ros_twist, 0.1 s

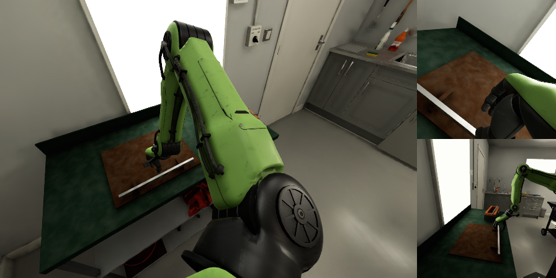R 488 -314 109, 3 11 -99, 95 -31 0, 28, tips 15 25 124, 21 68 126, 4 69 125, -12 69 122. Base. Head -60 45. Camera 91 -71 683, 35 -62 -70, -87 -49 0

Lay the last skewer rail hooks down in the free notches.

twist: {linear: {x: 0.005, y: 0.002, z: -0.094}, angular: {x: 0.00, y: 0.00, z: 0.00}}
gripper: {position: 0.028}
thumb: {thumb_x: 0.000, thumb_y: 0.000, thumb_z: 0.000}
index: {index_x: 0.000, index_y: 0.000, index_z: 0.000}
middle: {middle_x: 0.000, middle_y: 0.000, middle_z: 0.000}
ring: {ring_x: 0.000, ring_y: 0.000, ring_z: 0.000}
cmd_vel: {linear: {x: 0.000, y: 0.000}, angular: {z: 0.00}}
head: {pan: 0.00, tilt: 0.00}
